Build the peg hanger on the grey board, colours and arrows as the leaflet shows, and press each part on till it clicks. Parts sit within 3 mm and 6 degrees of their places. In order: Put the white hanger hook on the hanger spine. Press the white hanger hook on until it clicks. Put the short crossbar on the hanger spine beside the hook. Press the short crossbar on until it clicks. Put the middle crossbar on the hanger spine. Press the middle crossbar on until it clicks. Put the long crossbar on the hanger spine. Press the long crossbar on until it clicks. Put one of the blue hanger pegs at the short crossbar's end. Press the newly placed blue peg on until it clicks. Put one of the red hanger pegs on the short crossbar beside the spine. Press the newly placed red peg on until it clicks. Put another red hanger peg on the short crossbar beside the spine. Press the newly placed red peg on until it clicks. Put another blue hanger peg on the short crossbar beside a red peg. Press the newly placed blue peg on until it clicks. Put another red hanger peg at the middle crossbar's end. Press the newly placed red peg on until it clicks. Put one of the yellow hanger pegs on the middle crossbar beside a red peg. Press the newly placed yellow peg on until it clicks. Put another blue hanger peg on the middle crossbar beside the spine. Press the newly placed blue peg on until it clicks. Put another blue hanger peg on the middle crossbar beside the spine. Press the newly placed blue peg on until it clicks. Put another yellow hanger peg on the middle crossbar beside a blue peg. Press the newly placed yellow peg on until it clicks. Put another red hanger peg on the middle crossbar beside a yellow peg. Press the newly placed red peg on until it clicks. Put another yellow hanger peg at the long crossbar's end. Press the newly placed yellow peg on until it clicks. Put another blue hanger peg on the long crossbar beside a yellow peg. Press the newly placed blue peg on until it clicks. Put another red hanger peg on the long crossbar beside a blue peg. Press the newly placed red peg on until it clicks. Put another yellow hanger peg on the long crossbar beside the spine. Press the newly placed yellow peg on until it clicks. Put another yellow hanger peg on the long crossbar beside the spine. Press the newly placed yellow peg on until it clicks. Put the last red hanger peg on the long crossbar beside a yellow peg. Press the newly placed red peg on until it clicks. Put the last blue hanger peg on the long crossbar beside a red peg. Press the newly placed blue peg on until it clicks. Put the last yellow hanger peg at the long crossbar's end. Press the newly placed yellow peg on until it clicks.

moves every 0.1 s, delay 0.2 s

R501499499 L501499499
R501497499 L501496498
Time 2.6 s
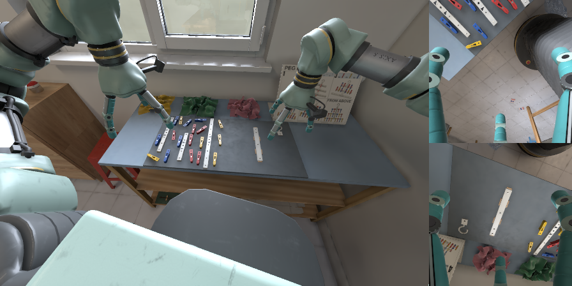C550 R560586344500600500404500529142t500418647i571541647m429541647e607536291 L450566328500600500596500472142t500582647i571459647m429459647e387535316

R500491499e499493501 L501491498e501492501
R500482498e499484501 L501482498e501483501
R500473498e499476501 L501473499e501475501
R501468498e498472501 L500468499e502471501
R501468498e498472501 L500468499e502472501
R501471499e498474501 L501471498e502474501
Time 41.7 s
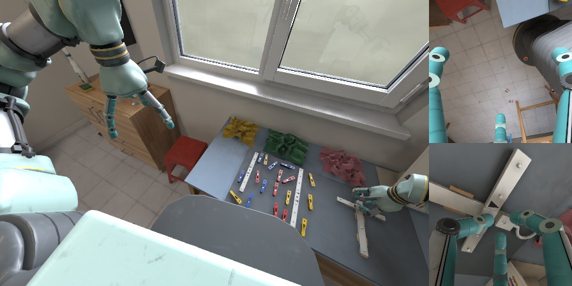C550 R662661302508599515547483587027t500481644i520512647m480512646e636591228 L450566329500600500596500472142t500582647i571459647m429459647e388535317

Rt500492505
R500511501t500486505i504503500m496503500
R500501501t500484505
R498489502501499500500t500483505m496502500
R486481506500495500500t500483505i502501500
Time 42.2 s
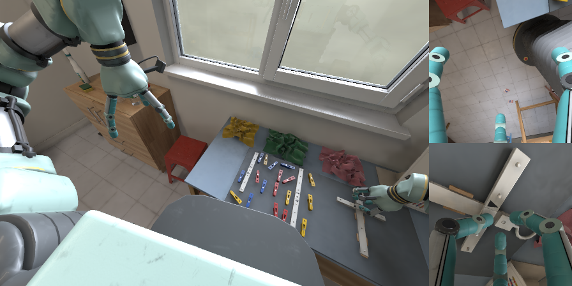C550 R662661302508599514547484587029t500480644i521512647m479512646e636591228 L450566329500600500596500472142t500582647i571459647m429459647e388535317

R471477511500489500500
R453481519499481500500t500503499
R440489525497476501500t500508497
R432496531496473501500t500509497
R431499533496473501500
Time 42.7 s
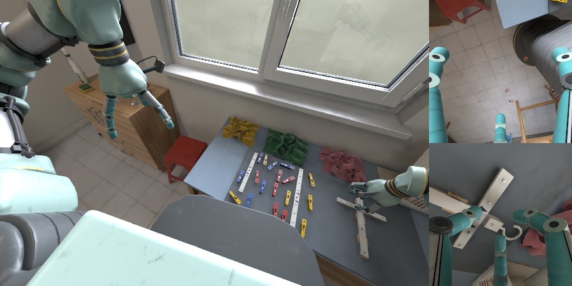C550 R652655305506599515537484592046t500463649i524514647m475514646e636588227 L450565328500600500596500472142t500582647i571459647m429459647e386535316

R432499533496472501500
R431499532496472501500
R430498532496472500500
R430498531496472499500
R431498531496472499500
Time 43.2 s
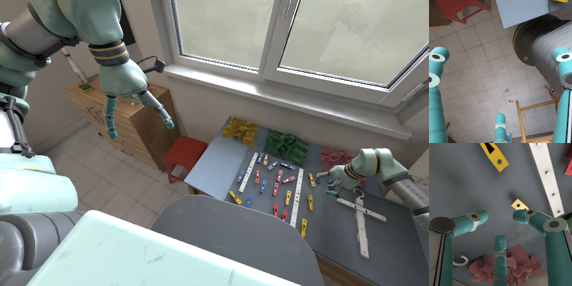C550 R622654319499600509496491599041t500471646i525514647m475514646e631592244 L450566328500600500596500472142t500582647i571459647m429459647e387535316

R431498532496473499500
R431498532496473498500
R431498532496473498500e461492558
R431498531496472498500e457487558
R431499531497472498500e453481557
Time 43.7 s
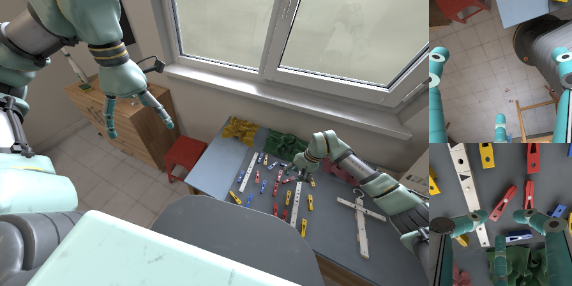C550 R591654334499600502454497589041t500471646i525514647m475514646e619593267 L450566328500600500596500472142t500582647i571459647m429459647e387535316

R431500531497472497500e445483554
R433502530498473497500
R442508526499477497500
R454511519499482498500e450495528
R474510510500489499500e468495517
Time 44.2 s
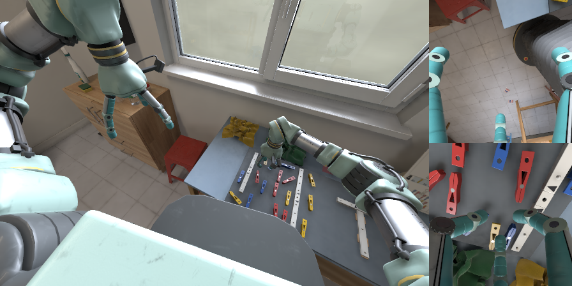C550 R561655348504600497421505561041t500471646i525514647m475514646e597586291 L450565328500600500596500472142t500582647i571459647m429459647e387535316

R489503504e484497509
Re496499502
hold
hold
R501507499
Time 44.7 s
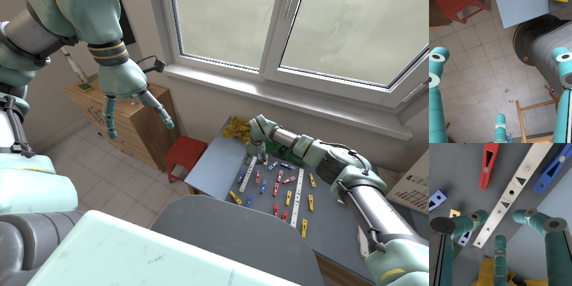C550 R549658354506600497412507547041t500471646i525514647m475514646e585585299 L450565328500600500596500472142t500582647i571459647m429459647e387535316

R501514498
R501516498
R501511498
R501505499
hold
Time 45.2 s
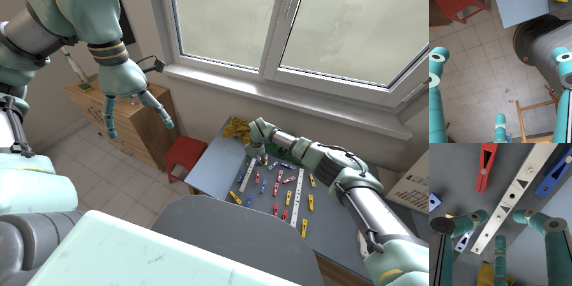C550 R549662353506600497412507547041t500471646i525514647m475514646e584587298 L450565328500600500596500472142t500582647i571459647m429459647e387535315

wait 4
R501499498
hold
R502499498
hold
hold
hold
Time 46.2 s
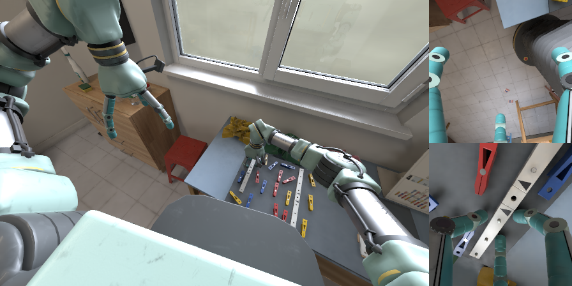C550 R549664353506600497412507547041t500471646i525515647m475514646e584588298 L450565328500600500596500472142t500582647i571459647m429459647e387535316

Rt500506501i502500500m505497500
Rt500505502i495496500
Rt500505502i496497501
Rt500505501m502499500
Rt500506501i496496501
Ri495495499
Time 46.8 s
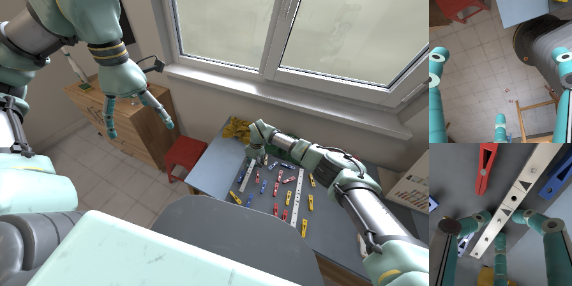C550 R549664353506600497412506547033t500477649i523513647m480512647e584588298 L450565328500600500596500472142t500582647i571459647m429459647e387535316

Rt500506501i493494498
Rt500506500i492494496m501497499
Rt500509499i493495497
Rt500513496i495495497m502495499
Rt500517492i497495497m502494499
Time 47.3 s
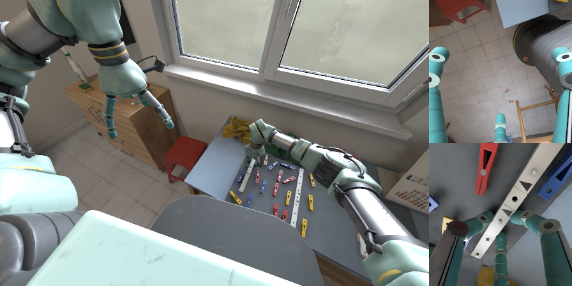C550 R549663354506600497412506547028t500480651i519512647m480513647e584588298 L450565328500600500596500472142t500582647i571459647m429459647e387535316

R500501499500500500500t500517492i499494498m502493499
R500500499
Rt500512495i501497499m500497499
R500497499i501495499m500495499
R500495499i501492499m500493499
R500490499i500491499m500491498
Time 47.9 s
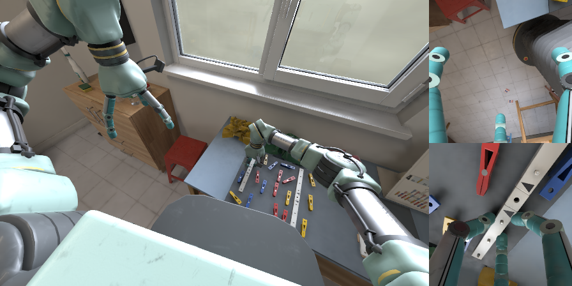C550 R550664353506600497412507547027t500483650i520514647m480514647e584588298 L450565328500600500596500472142t500582647i571459647m429459647e387535316

R500486498i498490499m502490498
R500480498i497490498m503490498
R501478499
R501483499
hold
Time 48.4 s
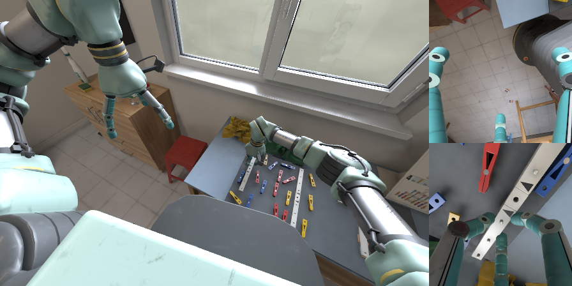C550 R549659353506600497412507547027t500482650i520513647m481513647e585586298 L450565328500600500596500472142t500582647i571459647m429459647e387535315

hold
hold
R510491491500495500500
R521484483500490500500
R535485472500483500500
R543492464500479500500
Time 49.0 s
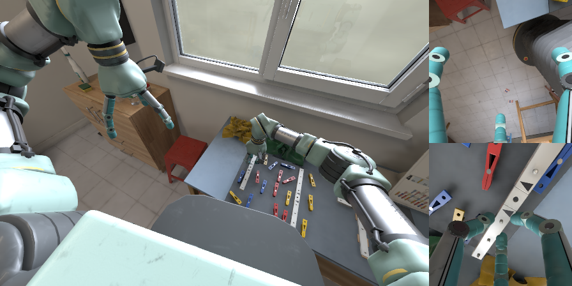C550 R550655353506600497412507546027t500482650i520513647m481513647e587583298 L450565328500600500596500472142t500582647i571459647m429459647e387535315

R549498459500476500500
R550498459499476500500
R550499459499475500500
R549499459499475500500
R550499459500475500500
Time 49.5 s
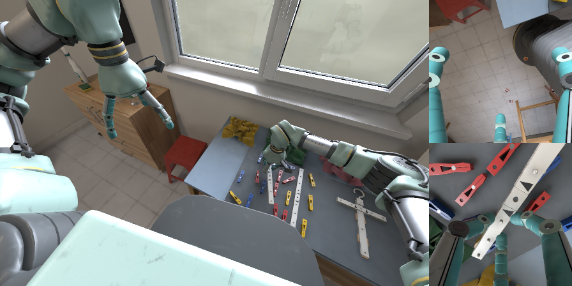C550 R568652338507600499402507517027t500482650i520513647m481513647e609579286 L450565328500600500596500472142t500582647i571459647m429459647e387535316

R550499459500476500500
R550499459500476500500
R549499459499475500500
R549499459499475500500
R549499459499475499500
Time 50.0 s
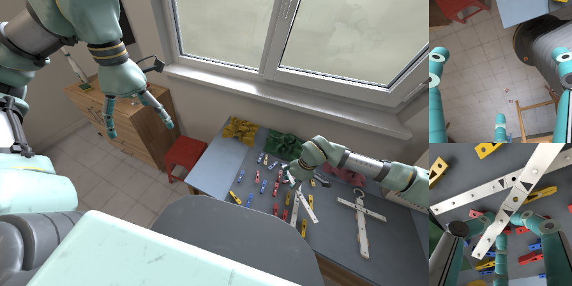C550 R590652321507600502403507478027t500482650i520513647m481513647e628574266 L450565328500600500596500472142t500582647i571459647m429459647e387535316

R550499460500476499500
R549499460500476500500
R550499460500476500500
R549501459500475500500
R549506459500475499500
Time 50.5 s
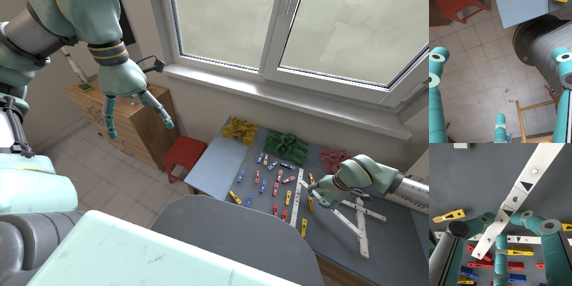C550 R612652303506600504418507444027t500482650i520513647m481513647e640568243 L450565328500600500596500472142t500582647i571459647m429459647e387535316

R548512460500476500500
R541516466500479500500
R533516473500483499500
R519510484500490499500
hold
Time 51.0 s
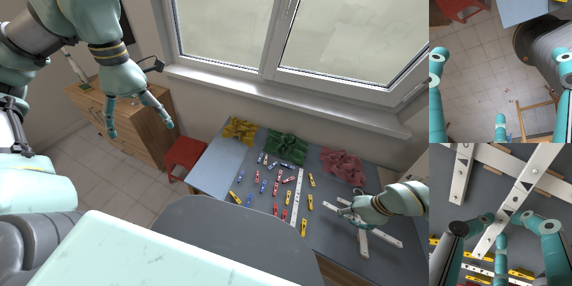C550 R634656286504600506444507418027t500482650i520513647m481513647e643563222 L450565328500600500596500472142t500582647i571459647m429459647e387535316

hold
hold
hold
R499499499
R499500499
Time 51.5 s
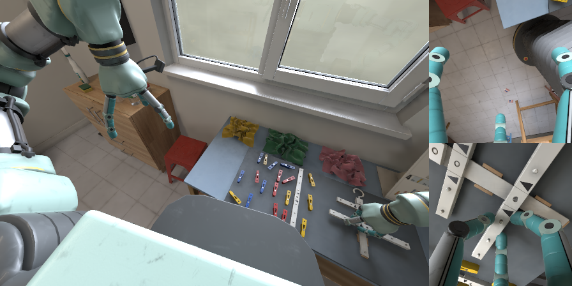C550 R639659282504600506451507413027t500482650i520513647m481513647e643563218 L450565328500600500596500472142t500582647i571459647m429459647e387535316

R498503499501499500500
R498505499
R499505499
hold
hold
hold
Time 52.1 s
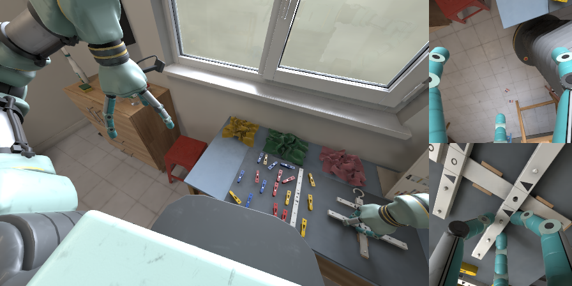C550 R638661282504600507452508413027t500482650i520513647m481513647e643564219 L450565328500600500596500472142t500582647i571459647m429459647e387535316

hold
hold
R498498500
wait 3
R499499500
R499500500
R499501500
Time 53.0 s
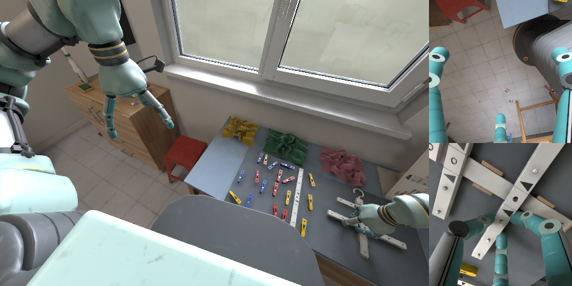C550 R638661282504600507452508413027t500482650i520513647m481513647e643564219 L450565328500600500596500472142t500582647i571459647m429459647e387535316

R499501499
R499502499
R499503499
R499503499
hold
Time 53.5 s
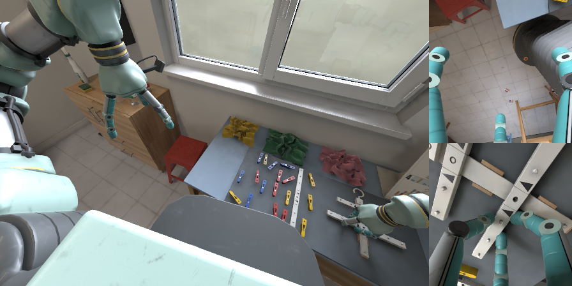C550 R638662282504600507452508413027t500482650i520513647m481513647e643564219 L450565328500600500596500472142t500582647i571459647m429459647e387535316

hold
R500496499
R500492499
R500491499
hold
hold
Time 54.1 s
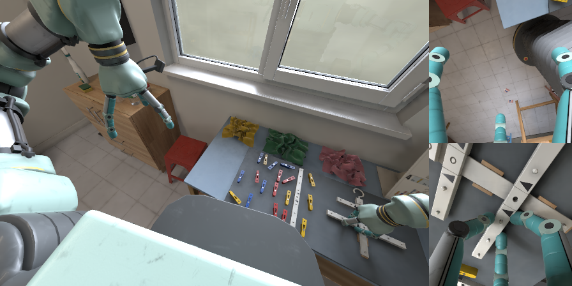C550 R638662282504600507452508413027t500482650i520513647m481513647e643564219 L450565328500600500596500472142t500582647i571459647m429459647e387535316

hold
hold
R499500500
R499501500501500501500
R499503499
R500502499
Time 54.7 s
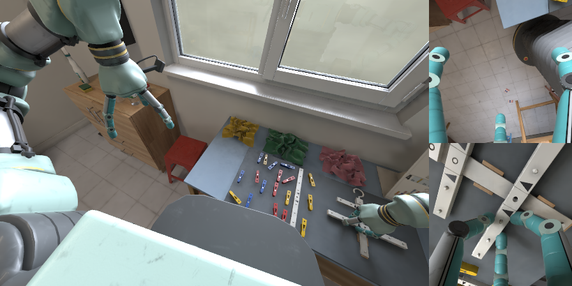C550 R638661282504600507452508413027t500482650i520513647m481513647e643564219 L450565328500600500596500472142t500582647i571459647m429459647e387535316

R500503499
R499503499
R499503499
hold
hold
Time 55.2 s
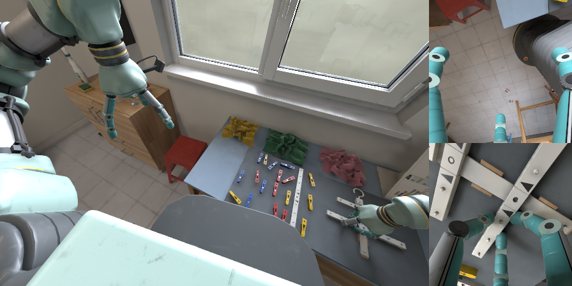C550 R638663282503600508452508413027t500482650i520513647m481513647e643565219 L450565328500600500596500472142t500582647i571459647m429459647e387535316

hold
R499499499t500507498i500499500m500499500
R499500498499500500500t500501500i499500500m501500500
R499500499496500501500t500499500i501501500m499501500e500499511
R498500500492499503500t500497499i503501500m497501500
R497499502493499503500t500497499i504501500m496501500
R493499503t500492498i506502500m493502500
R487499505t500492498i504501500m495501500
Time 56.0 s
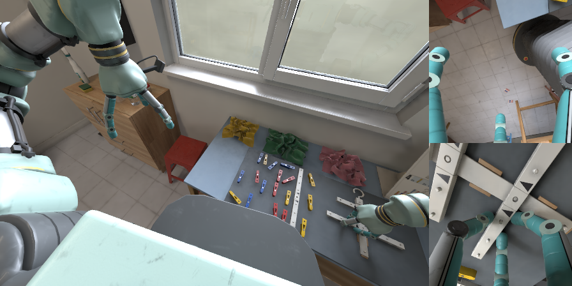C550 R638664282502600504452504412030t500480650i520514647m480514647e643565222 L450566328500600500596500472142t500582647i571459647m429459647e387535316

R481499508t500494497i502500500m498500500
R478498510t500501498i498498500m502498500
R476498511t500504499i496497499m504497499
R476498512i495497500m505496500
R477498512
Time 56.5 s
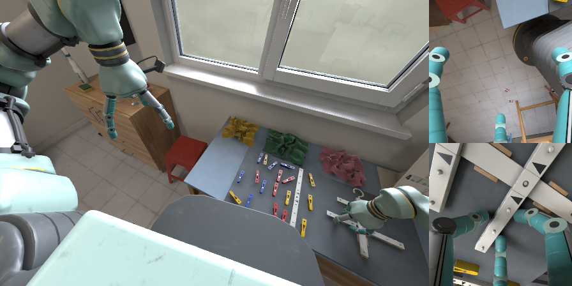C550 R632664285500600500453500412041t500473647i525515647m475515647e642566226 L450566328500600500596500472142t500582647i571459647m429459647e387535316

R484498508
R491496504
R498490500
R503484497
R513485490498500501500
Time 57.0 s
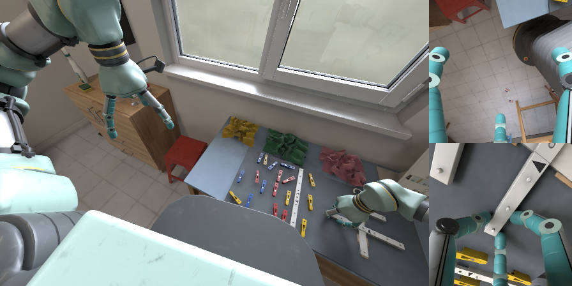C550 R624663289500600500453500412031t500476647i520512647m480512647e642568231 L450566328500600500596500472142t500582647i571459647m429459647e387535316

R524491481495500503500
R537496471492500504500
R546497465490500505500
R545497465490500505500
R537497472492500505500
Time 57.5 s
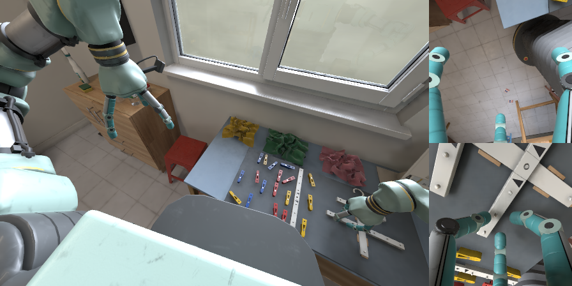C550 R631659284497600495453495412030t500476647i520512647m480511647e643564226 L450566328500600500596500472142t500582647i571459647m429459647e387535316

R522497483
R509498492
hold
hold
hold
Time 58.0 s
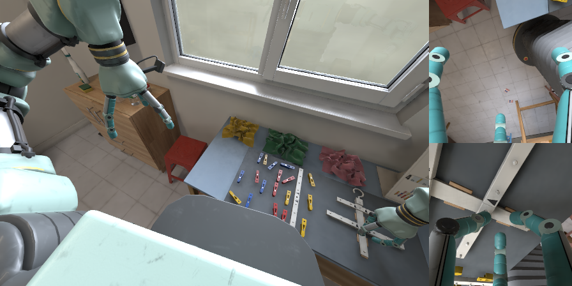C550 R645658273491599485453483413030t500476647i520512647m480511647e643563222 L450566328500600500596500472142t500582647i571459647m429459647e386535316

R499500500
R499503500
R499508500499500500500
R499512500
R499513500
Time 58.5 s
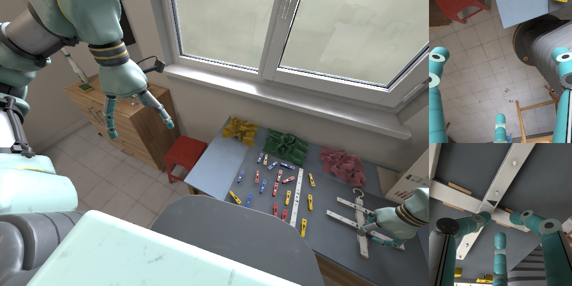C550 R645659273491599485453483413030t500476647i520512647m480511647e643563222 L450566328500600500596500472142t500582647i571459647m429459647e387535316

R498515498
R497514496t500495503
Rt500492505
R496511494t500490506
Rt500488507
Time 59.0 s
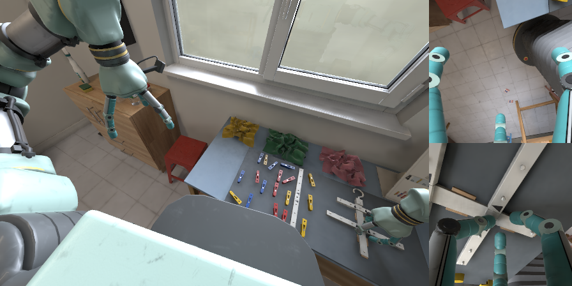C550 R647662274493599486453485413025t500484642i520512647m480511647e644565224 L450566328500600500596500472142t500582647i571459647m429459647e387535316

Rt500486508
R496509493t500480508i504502500m496502500
R496499494t500476507i505502499m495503499
R494488495498498501500t500474507m496503500
R486481502500490501500t500475506
R475478511502480500500t500481503i501501500e501491502
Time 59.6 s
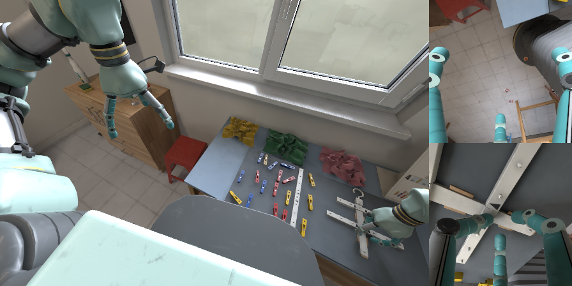C550 R646661273492599486453484413034t500477645i523513647m477513647e644564224 L450566328500600500596500472142t500582647i571459647m429459647e387535317

R459483518504467499500t500503499e500494513
R447490523506458498500t500513497e499498521
R440495526507452499500t500514497e498501527
R439498527508451501500t500509498e497503530
R439498527508450502500t500504499
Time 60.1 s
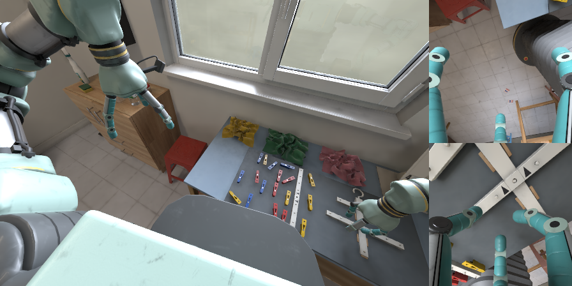C550 R630655280499599489493489401045t500466648i524514646m475514647e643561225 L450566328500600500596500472142t500582647i571459647m429459647e387535316

R440499527507451503500
R440500527507451504500
R442503527506452505500
R449508523505458506500
R460512518503467505500
